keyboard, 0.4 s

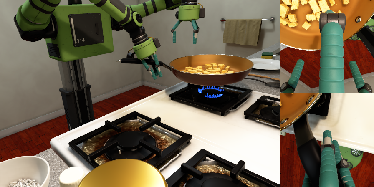R 56 242 810, 39 92 -3, -9 0 -100, 16. L 197 129 885, 0 100 0, -72 0 -69, 102. Camera 350, -2 37 93, 100 6 0

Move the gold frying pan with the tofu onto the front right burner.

R> d1 r1 x16
